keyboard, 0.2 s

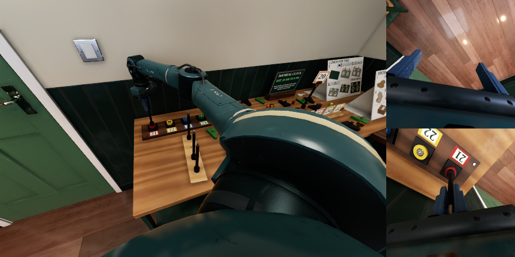R -234 352 587, 0 100 -1, -41 -1 -91, 13. L -473 282 -277, -1 100 0, -50 0 -86, 110. Base. Head -53 40. Camera 503, 0 64 77, 100 0 0

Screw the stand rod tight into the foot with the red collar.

R> z13
